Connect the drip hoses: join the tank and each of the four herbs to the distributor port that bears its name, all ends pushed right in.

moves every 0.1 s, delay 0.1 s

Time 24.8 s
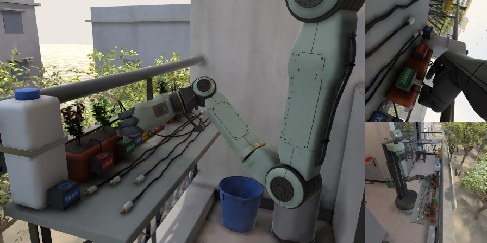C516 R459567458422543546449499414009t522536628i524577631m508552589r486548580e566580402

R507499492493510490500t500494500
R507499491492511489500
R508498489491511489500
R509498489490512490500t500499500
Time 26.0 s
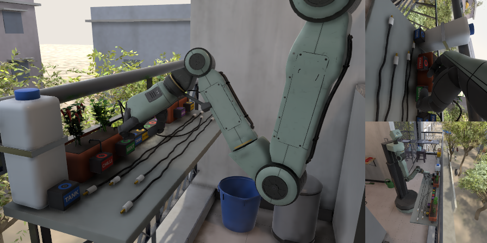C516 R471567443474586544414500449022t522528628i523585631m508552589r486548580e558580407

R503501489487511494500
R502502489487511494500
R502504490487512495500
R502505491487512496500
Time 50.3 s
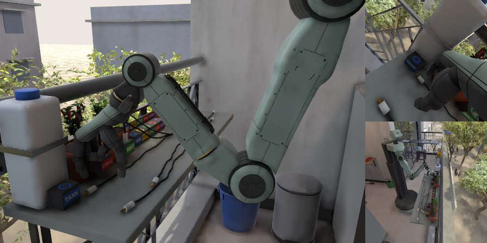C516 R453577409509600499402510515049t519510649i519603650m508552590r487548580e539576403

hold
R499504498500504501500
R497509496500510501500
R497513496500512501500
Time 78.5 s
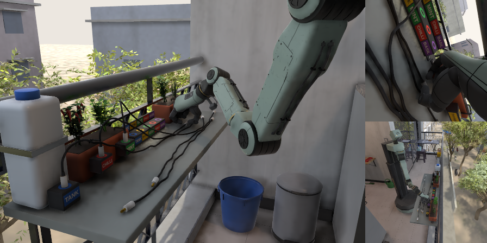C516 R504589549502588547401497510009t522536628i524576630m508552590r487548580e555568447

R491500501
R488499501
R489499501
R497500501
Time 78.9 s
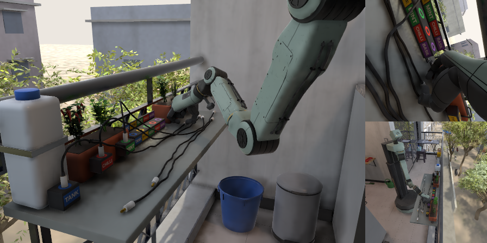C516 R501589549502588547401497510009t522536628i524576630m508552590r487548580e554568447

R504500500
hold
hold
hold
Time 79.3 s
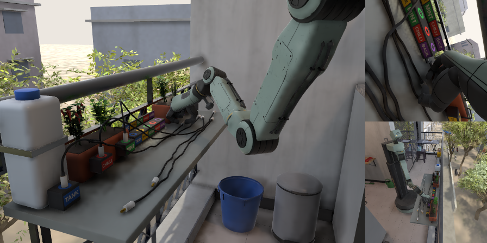C516 R501589550502588547401497510009t522536628i524576630m508552590r487548580e554567447

hold
hold
hold
R501501500
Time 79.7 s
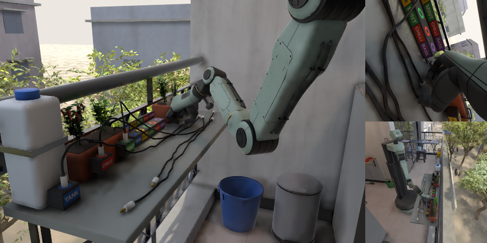C516 R501589550502588547401497510009t522536628i524576630m508552590r487548580e554567447

R502504500500497498500
R503507500500495497500
R502505500500496498500
hold
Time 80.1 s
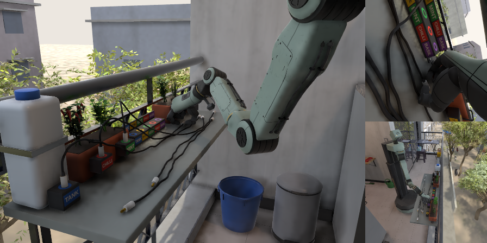C516 R501590550502588547400499507009t522536628i524576630m508552590r487548580e554567448

hold
Rt500501500i500499500
Rt500504500i500495500
hold
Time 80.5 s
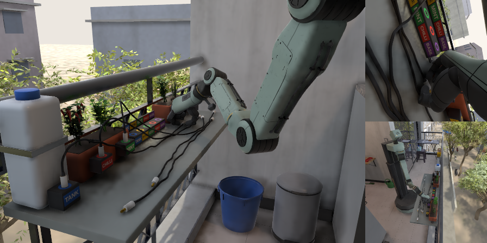C516 R501591550502588547400499505009t522536628i524576630m508552590r487548580e554567448

Rt500503500i500496500
Rt500502500i500496500
Ri500496500
Rt500498500i500500501
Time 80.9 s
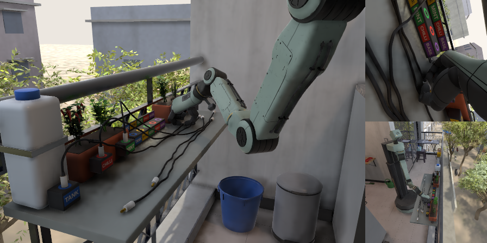C516 R501591549502588547400499505002t522540629i524571630m508552590r487548580e554567448

Rt501505497i501495497m500500498r500501498
Rt501512494i502489494m500499496r500500496
Rt502517491i503485491
Rt502512494i502490495m500500496r500500496
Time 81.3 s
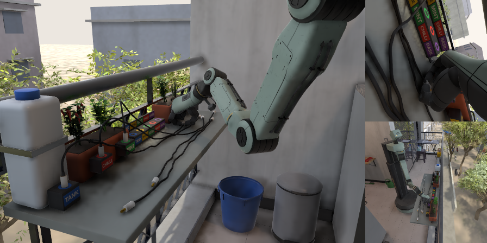C516 R501591549502588547400499505001t522541628i525569629m508552588r487549578e554567448

Rt501510496i501492497m500500496r500500497
Rt501508497i501493498m500500496r500500497
Rm500500496r500501497
Rm500500496r500501497
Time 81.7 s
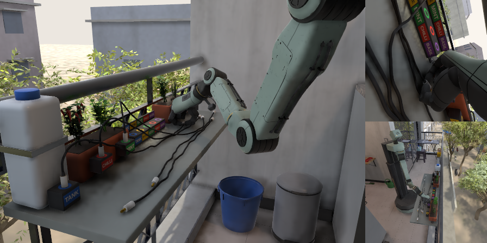C516 R501591549502588547400499505000t522541628i524569630m508552583r487548573e554567448

R500500501t502511495i502491495m500500496r500501497
R500495501498502499500t502513494i502489494r500501497
R500489500496504500500t502512494i502490495m500501498
R499485499493508501500t501508496i501494497m500501498r500501498
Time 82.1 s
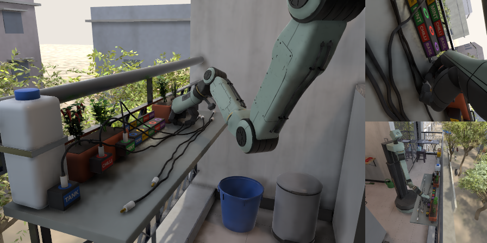C516 R501589550503589545400500507000t522541629i524569630m508552578r487550569e553566450

R498484498490511501500m500501498r500502499
R497482496488513502500t502508496m500501499
R496481494487513503500
R495480492488513503500t502509496i501493496m500501500
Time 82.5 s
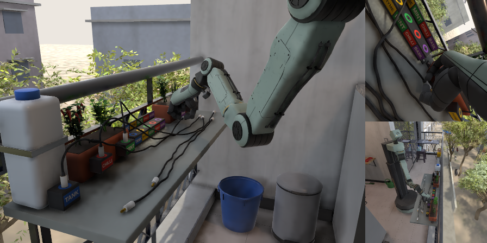C516 R501583548507594532402500522001t522541629i524569630m508553576r487552567e551564453

R494480490488514504500t501508496
R493482488488514505500t501509496
R492484487488513505500t502511495i502491495
R491487485489513506500t502512494i502489494
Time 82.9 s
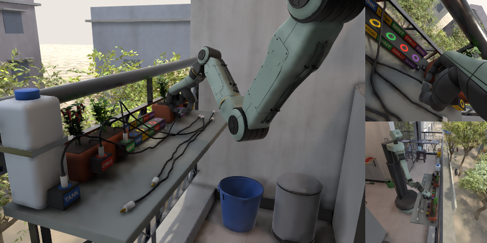C516 R498575543505599513409500542001t522541629i524569630m508554576r487552567e549561457

R490489484489514506500t502514493i503488493
R490491482489514507500t502516491i503486492
R490492482489514508500t502518490i502485491
R490494481490513508500i501485491
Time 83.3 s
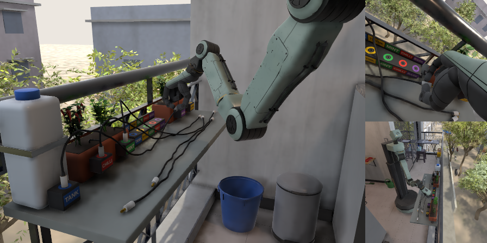C516 R494570535497600496420500560000t522542629i527568630m508554576r487552567e547561456

R489496481491513509500t502512495i499490496
R489497481491514509500
R489498480491514510500t501497504i499502504m500498514r500496512
R489498480492513510500t501501503i499501503
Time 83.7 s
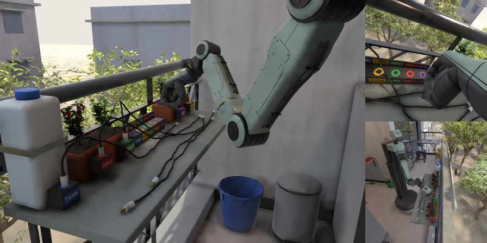C516 R489568526481597484434500575000t521549626i526561628m508554576r487552567e548564451

R492499485494510508500t502503499i500498500m500500510
R496500493t502512494i502490494m500501499r500501499
R499500499t502510494i502490494m500500496r500500496
Rt501505498i500495498
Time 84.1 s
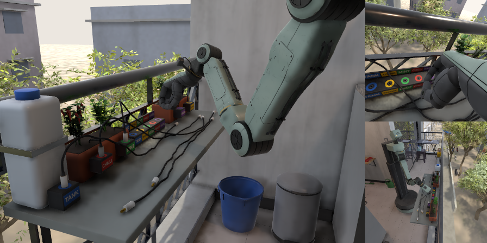C516 R485567520468592479446500584000t522548628i526562630m508553588r487548578e549568445

R500500500t500500499i498499499m500500496r500500497
Rr500501497
R502497503501496498500t501496504i499505505m500500499r500500499
R506494508502492495500t501481515i496522515m500500503r500500503
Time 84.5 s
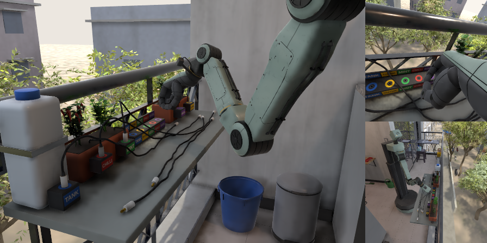C516 R484567520468592479445500584000t521547628i526562630m508553583r487549573e549568445

R511493516503488493500t494470518i495533517m499500506r500500506
R516494522504486492500t500467514i495532512m499500506r500500506
R520496526505485492500t500480506i498520505m500500504
R521499528506485492500t500491502i499508501r500500501
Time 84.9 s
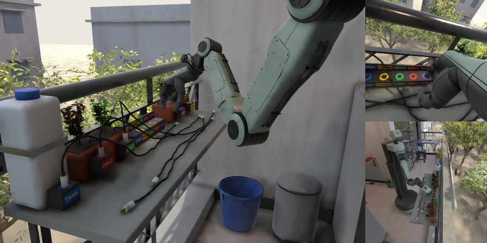C516 R489565526481596479432502574036t519518647i520595649m508552588r487548579e548562455

R519505525506484492500t499498500
R516512520506484492500
R510519514507485493500
R506523510507485494500
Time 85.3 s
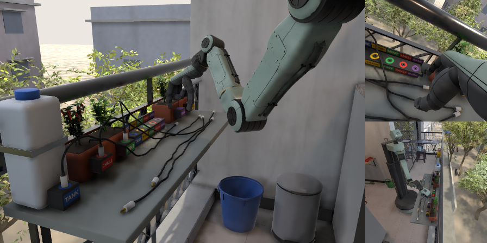C516 R499567537497599485417506555049t520510649i519603650m508552590r487548580e549556464

R503521505507486495500
R501516502507489496500
R500509500504493497500
hold
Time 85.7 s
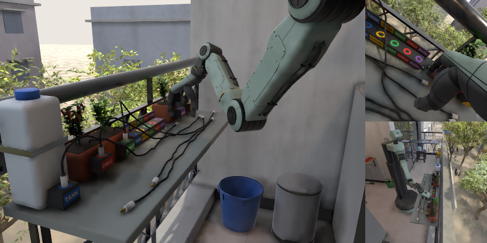C516 R501577540507600496407508537049t520510649i519603650m508552590r487548580e549556463

hold
R498504502499500497500
R495508504498500493500
R494511505497500491500
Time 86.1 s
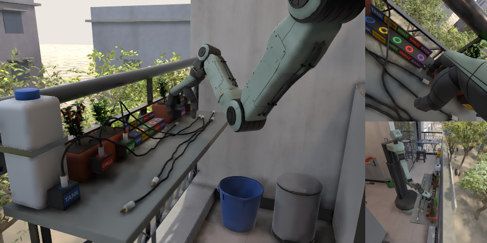C516 R501577541510599496407511536049t520510649i519603650m508552590r487548580e548555464

R496512504497500492500
R498511502499500495500
R500509500500500498500
R506506499
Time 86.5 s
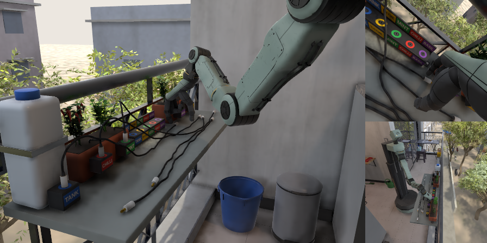C516 R499582542521598492409522535049t520510649i519603650m508552589r487548580e544552466

R512503498
R515501496
R515499496t500501499i500498499
R509496498t500505494i500494493
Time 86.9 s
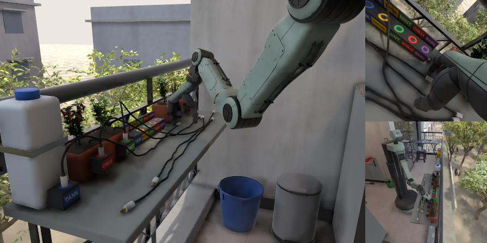C516 R503584541521597492409522535049t520510649i519603650m508552590r487548580e546554465

R501493500t501509486i501491488
R496494502502500500500t502511482i502491484
R494495504506499501500t502509487i502492488
R494497504511498501500t501508494i502492494
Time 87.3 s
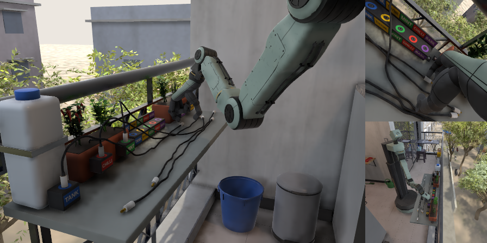C516 R505582541521598494409522535033t521520635i521592637m508552590r487548580e547555464

R495498503515498502500t500509498i501491498
R494498503516498502500t500508499i501490499
R494499503517498502500i501494500
R494502503517498502500t500501500i500496500
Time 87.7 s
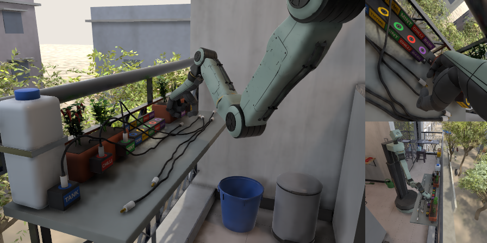C516 R502580544518597514408512536017t522531629i523581631m508552590r487548580e547560458

R496504503517498502500i500498500
R497504501516499502500t500501500
R498504500513500502500t500503500
R500503500508500501500t500501499i500497499m500500499
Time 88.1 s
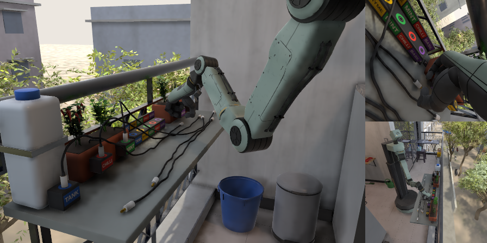C516 R500581546515591538406500535013t522532629i523577631m508552590r487548580e550567447

Rt501506497i501492497m500500497r500500497
R500500500t500502500i500501500m499500500r500499500
Rt500504499i500498499m500500499r500500499
R500501499t500499502i499504502m500500502r500500502
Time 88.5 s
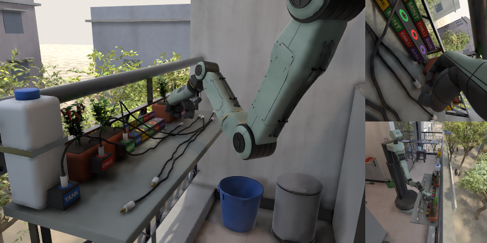C516 R500582546514588545406497535007t522537628i524574629m508552588r487548579e551569443

R499507500
R498513501500500499500t500498501r500500501
R498516501500500498500i500501500
R498516500500500497500
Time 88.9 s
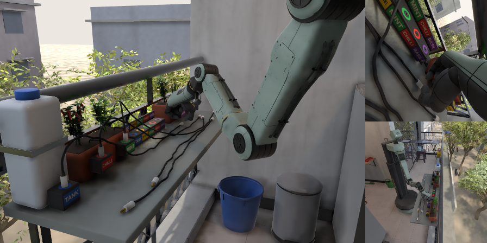C516 R500586546515588544406498535009t522536629i523576631m508552590r487548580e551570442

R499514499
R499509500
R500505500
hold
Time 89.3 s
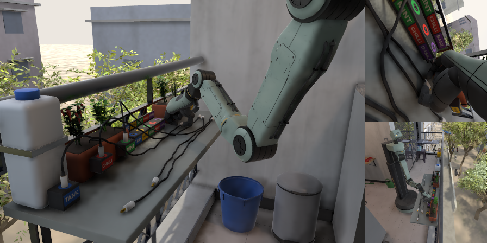C516 R499591546517588544406500535009t522536629i524576630m508552590r487548580e551570441

hold
Rt500502500i500499500
Rt500505500i500496500
hold
Ri501496501
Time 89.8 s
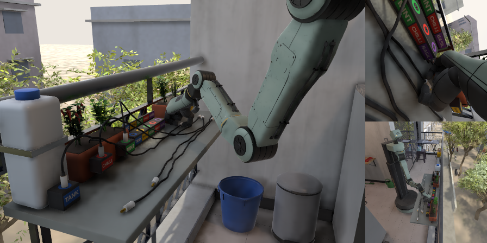C516 R499591546516588545406500535005t522539629i524575630m508552590r487548580e551570441

Ri500496501
Rt500501500i500496501
Rt500502500i501495500
Rt500499500i500499500
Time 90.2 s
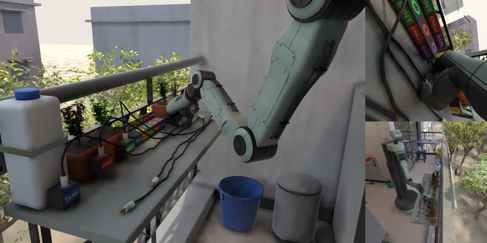C516 R499590546516588545406500535001t522541629i524571631m508552590r487548580e551570441

Rt501506497i501494497m500500498r500500498
Rt501513493i502488493m500499496r500500496
Rt502517491i503485491
Rm500500496r500500496
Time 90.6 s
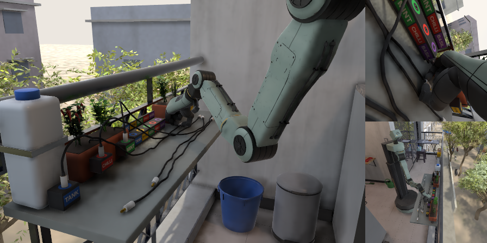C516 R499591546516588545406500535000t522542628i524570630m508552587r487548577e551570441

Rt503518491i504483491m500500496r500500497
Rm500500496r500500497
Rm500500496r500501497
R500501500499500500500m500500496r500501497
